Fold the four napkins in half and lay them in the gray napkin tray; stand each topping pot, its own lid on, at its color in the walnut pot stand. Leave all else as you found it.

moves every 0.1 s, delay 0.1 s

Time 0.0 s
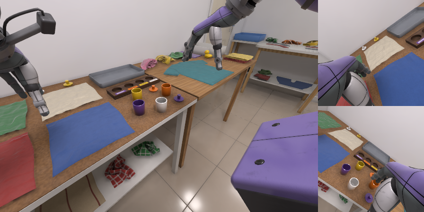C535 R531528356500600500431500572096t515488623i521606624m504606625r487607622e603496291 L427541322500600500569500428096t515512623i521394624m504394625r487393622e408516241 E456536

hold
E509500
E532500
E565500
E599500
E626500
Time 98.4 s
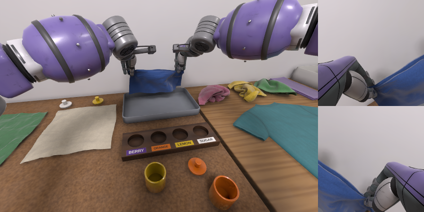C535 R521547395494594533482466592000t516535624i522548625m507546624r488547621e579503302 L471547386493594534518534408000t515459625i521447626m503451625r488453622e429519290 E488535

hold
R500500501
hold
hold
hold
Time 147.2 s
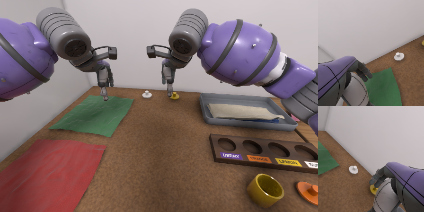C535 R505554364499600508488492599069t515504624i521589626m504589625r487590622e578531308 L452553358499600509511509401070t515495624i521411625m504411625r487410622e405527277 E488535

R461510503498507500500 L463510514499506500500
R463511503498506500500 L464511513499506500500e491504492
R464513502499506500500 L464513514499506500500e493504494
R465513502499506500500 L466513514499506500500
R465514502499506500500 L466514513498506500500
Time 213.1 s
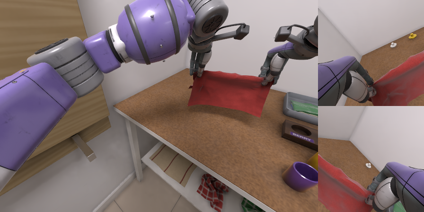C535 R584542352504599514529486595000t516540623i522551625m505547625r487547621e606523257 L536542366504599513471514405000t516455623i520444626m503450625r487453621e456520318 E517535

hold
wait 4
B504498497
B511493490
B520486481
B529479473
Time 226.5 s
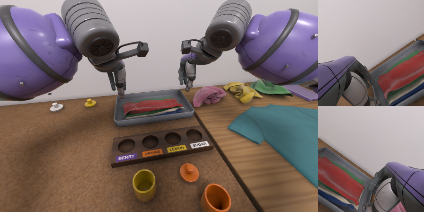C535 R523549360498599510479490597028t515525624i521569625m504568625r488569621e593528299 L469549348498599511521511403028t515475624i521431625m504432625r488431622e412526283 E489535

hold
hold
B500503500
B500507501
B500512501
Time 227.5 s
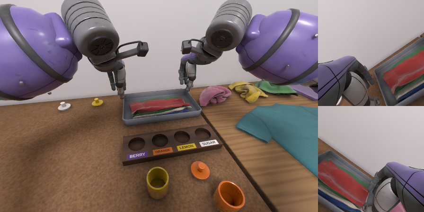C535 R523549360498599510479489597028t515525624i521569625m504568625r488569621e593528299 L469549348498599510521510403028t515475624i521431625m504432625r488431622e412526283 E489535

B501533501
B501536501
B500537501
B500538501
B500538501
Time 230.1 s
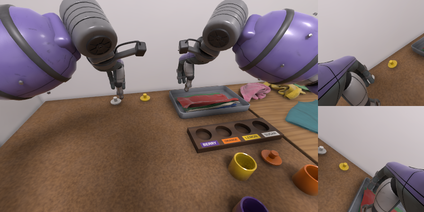C535 R521549361498599510478489597037t515521624i521573625m504573625r488573621e592528300 L468549349498599510520510403038t515479624i521427625m504427625r488426622e412526282 E489535

R488501508 L491502510499502500500
R486502510500498500500 L489502511500502500500
R485503511500498500500 L488503512500502500500
R483504513499498500500 L488504514500502500500
R483505514499498499500 L488505515499503500500
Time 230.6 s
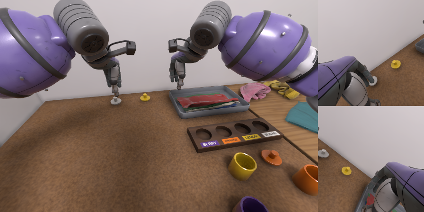C535 R515550366498600509475491596038t515521624i521573625m504573625r488574621e585528304 L463550355498600509517509402038t515480624i521427625m504427625r488426622e410527282 E489535

R481507515500497500500 L487506517499503500500
R480508516500497500500 L486508518500503500500
R480509517500497500500 L487509519500504500500
R480509518500497500500 L487510519499504500500
R481510518499498500500 L489510519499503499500
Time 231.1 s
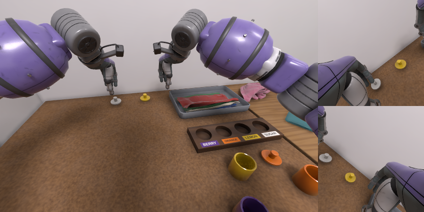C535 R504554374498600508470492595038t515521624i521573625m504573625r488574621e574529309 L456554364499600508511508401038t515480624i521427625m504427625r488426622e411529282 E489535

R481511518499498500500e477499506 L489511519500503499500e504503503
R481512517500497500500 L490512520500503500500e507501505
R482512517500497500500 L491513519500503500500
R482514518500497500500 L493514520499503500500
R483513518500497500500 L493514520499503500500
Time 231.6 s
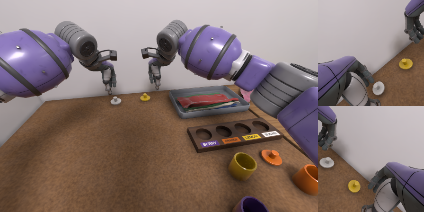C535 R494560384498600506465494594038t515521624i521573625m504573625r488574621e561530312 L450560375500600506505506400038t515480624i521427625m504427625r488426622e414531284 E489535

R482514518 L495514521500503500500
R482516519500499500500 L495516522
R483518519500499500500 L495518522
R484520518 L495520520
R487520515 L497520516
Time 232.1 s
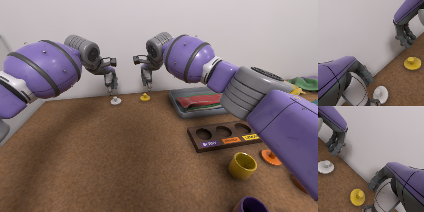C535 R485568393498600504462495592038t515521624i521574625m504573625r488574621e545532314 L447568386500600505501505400038t515480624i521427625m504427625r488426622e424533289 E489535

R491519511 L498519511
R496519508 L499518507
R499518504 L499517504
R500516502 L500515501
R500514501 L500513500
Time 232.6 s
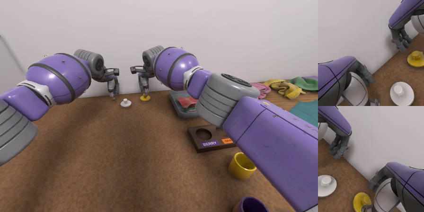C535 R481578399498600505462495592038t515521624i521574625m504573625r488574621e533535312 L446578391500600505501505400038t515480624i521427625m504427625r488426622e431537291 E489535

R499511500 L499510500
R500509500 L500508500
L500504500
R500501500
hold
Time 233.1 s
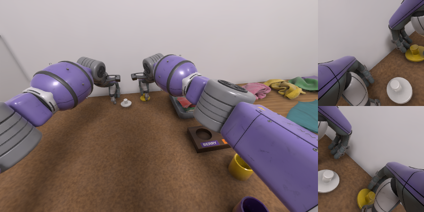C535 R481583399498600505462495592038t515521624i521574625m504573625r488574621e532538312 L446583391500600505501505400038t515480624i521427625m504427625r488426622e431539291 E489535

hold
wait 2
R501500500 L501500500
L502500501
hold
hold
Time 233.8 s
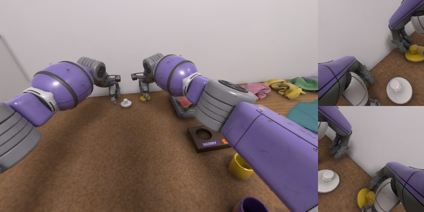C535 R481583399498600505462494592038t515521624i521574625m504573625r488574621e533538312 L446583391500600505501505400038t515480624i521427625m504427625r488426622e432539291 E489535

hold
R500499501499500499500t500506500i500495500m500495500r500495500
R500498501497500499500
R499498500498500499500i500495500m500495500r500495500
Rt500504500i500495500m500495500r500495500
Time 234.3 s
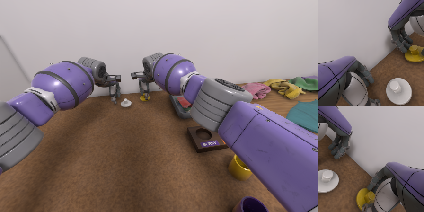C535 R481583399499600503462497592030t515525624i521570625m504569625r488570621e529536311 L446583391500600506501506400038t515480624i521427625m504427625r488426622e432539291 E489535

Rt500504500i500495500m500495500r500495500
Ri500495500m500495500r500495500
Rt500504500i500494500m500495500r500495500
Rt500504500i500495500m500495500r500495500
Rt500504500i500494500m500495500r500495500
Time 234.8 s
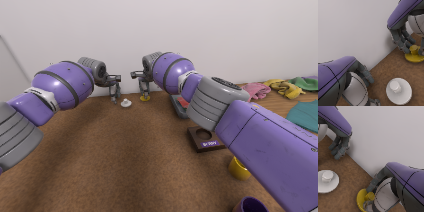C535 R481583399499600503462497592017t515530624i521562626m504562625r488562622e528536311 L446583391500600506501506400038t515480624i521427625m504427625r488426622e432539291 E489535

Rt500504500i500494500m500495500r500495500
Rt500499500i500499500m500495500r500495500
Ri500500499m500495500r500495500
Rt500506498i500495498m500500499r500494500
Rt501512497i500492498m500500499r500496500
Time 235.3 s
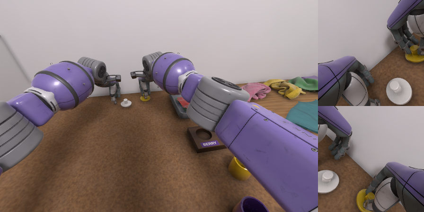C535 R481583399499600503462497592011t515531625i521558626m504555626r488555622e528536311 L446583391500600506501506400038t515480624i521427625m504427625r488426622e432539291 E489535

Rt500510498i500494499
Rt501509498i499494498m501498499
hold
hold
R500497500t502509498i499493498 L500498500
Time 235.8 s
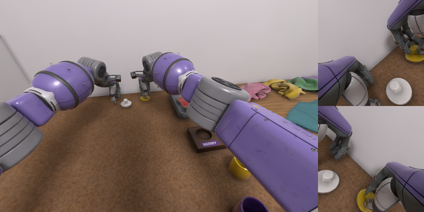C535 R481583399499600503462497592009t515533624i521557626m504557625r488551622e528536311 L446583391500600506501506400038t515480624i521427625m504427625r488426622e432539291 E489535

R500493500t502510497 L500496500
R501489499 L500494500
R501486499 L500494499
R502484499 L500492499
R503482498 L499492499
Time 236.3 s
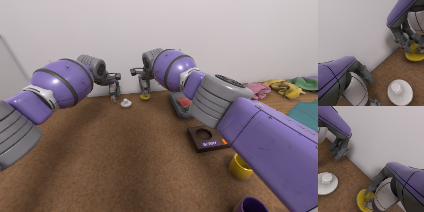C535 R481579399499600503462497592009t515534624i521558626m504557625r488551622e530534311 L446581391500600506501506400038t515480624i521427625m504427625r488426622e432538291 E489535

R506482496 L500492499
R510481495 L501492499
R515482494e528493504 L503493499499500500500
R519482492 L505494498
R522485490i500492497 L508495497
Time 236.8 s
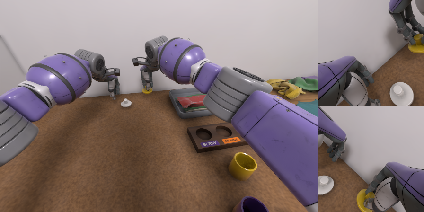C535 R485569397499600503462497592008t515534624i521558626m504557625r488551622e539531313 L447577391500600505501505400038t515480624i521427625m504427625r488426622e431536291 E489535

R523486489 L508495496499500500500
R521487488i499491497m500497498 L510496496e500494501
R519489488t502510497 L511497496499500500500
R517490488499501500500t502511497 L511497496
R517492487m500497499 L511499496499500500500
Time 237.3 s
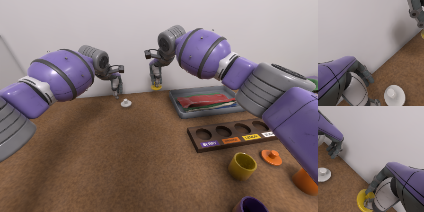C535 R496562391499600503462497592008t515534624i521557626m504557625r488551622e556530313 L451575389500600504501504400038t515480624i521427625m504427625r488426622e431535291 E489535

R517491486500501500500 L511500497
R516493486500501500500 L511501497
R515494486 L509502497
R512495488499501500500 L508503497
R510497489 L507503498
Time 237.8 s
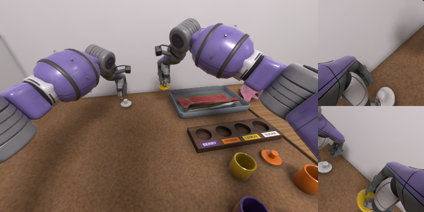C535 R505558384499600503464497593008t515534624i521557626m504557625r488551622e569530311 L457575387500600503501503400038t515480624i521427625m504427625r488426622e431535291 E489535

R508498491 L506503499
R507499493 L504503499
R504499495 L503502499
R502500497 L502501499
R500500499500501500500
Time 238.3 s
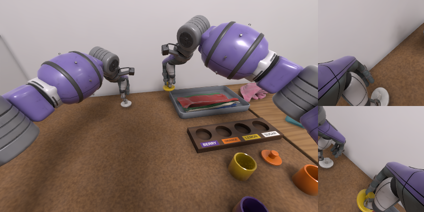C535 R509557379499600502465497593008t515534624i521557626m504557625r488551622e574531309 L460576386500600503501503400038t515480624i521427625m504427625r488426622e432536291 E489535

R500500500
R500500500500500500500
hold
L500502500
L500503500
L499505500
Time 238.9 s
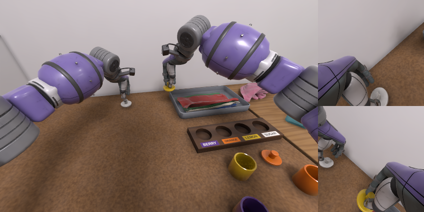C535 R510557379499600502465497594008t515534624i521557626m504557625r488551622e575531309 L460577386500600503501503400038t515480624i521427625m504427625r488426622e432536291 E489535

L499507500
L500508500
L500508500
L500508500
Ri500490496 L500507500
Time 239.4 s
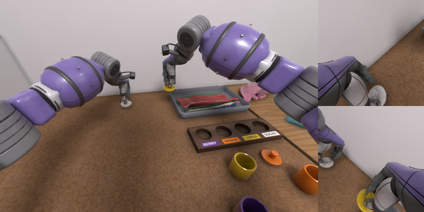C535 R510557379499600502465497594008t515534624i521557626m504557625r488551622e575531309 L460580386500600503501503400038t515480624i521427625m504427625r488426622e432538291 E489535

L500506500
L500504500
hold
hold
L500500500
